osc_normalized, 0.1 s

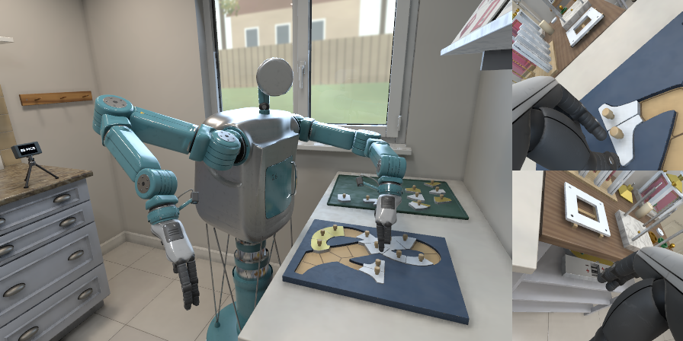R 198 -540 122, -5 0 -100, 88 -47 -5, 96, tips 15 -12 123, 21 106 124, 4 106 125. L 513 -99 77, 0 0 -100, -21 98 0, 10, tips 15 -29 125, 15 -64 126, 6 -45 71. Base. Camera 635 -908 527, -52 80 -28, 84 54 -4

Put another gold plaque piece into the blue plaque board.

[0.000, 0.000, 0.000, 0.000, 0.000, 0.000, -1.00, 0.000, 0.000, 0.000, 0.000, 0.000, 0.000, 0.000, 0.000, 0.000, 0.004, 0.147, 0.004, -0.002, 0.001, 0.054, 0.80, 0.000, 0.000, 0.000, 0.000, 0.000, 0.000, 0.000, 0.000, 0.000, 0.000, 0.000, 0.000]
